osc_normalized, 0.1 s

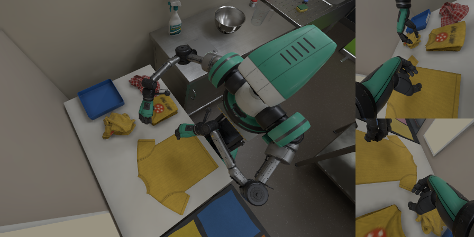R 467 -285 974, 0 -1 -100, 68 73 -1, 29, tips 15 25 124, 21 68 125, 4 69 125, -12 70 122, -28 73 109. L 356 -88 1000, 0 0 -100, -68 73 0, 29, tips 15 -25 124, 21 -69 125, 4 -69 125, -12 -71 122, -28 -73 110. Base. Camera 619 155 1916, -28 -34 -90, -83 55 5

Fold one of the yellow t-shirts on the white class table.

[0.056, 0.033, -0.025, -0.005, -0.007, 0.103, 0.34, 0.000, 0.000, 0.000, 0.000, 0.000, 0.000, 0.000, 0.000, 0.000, 0.000, 0.000, 0.000, 0.000, 0.000, 0.000, -0.050, -0.022, -0.051, 0.014, 0.004, -0.097, 0.34, 0.000, 0.000, 0.000, 0.000, 0.000, 0.000, 0.000, 0.000, 0.000, 0.000, 0.000, 0.000, 0.000, 0.000, 0.000, 0.000, 0.000, 0.000]
